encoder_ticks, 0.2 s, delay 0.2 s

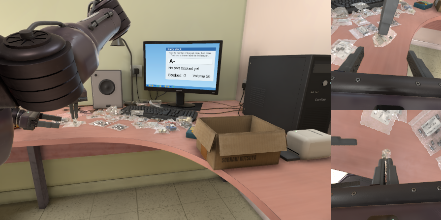R joints 118 15 -123 82 -60 22 -46, 586 -63 76, 16 7 -98, 42 -91 1, 3. L joints 72 51 -96 99 -5 19 -112, 557 -1 57, 30 -91 -28, -95 -31 0, 84. Torso joints 541. Camera -236 -384 321, 96 -10 -26, -10 -99 1
3390,2216,647,2986,1367,2304,1527,3,2869,2623,956,3177,1993,2262,775,84,541

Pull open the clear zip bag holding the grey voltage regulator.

3389,2219,646,2987,1368,2303,1526,6,2869,2623,956,3177,1993,2262,775,84,541
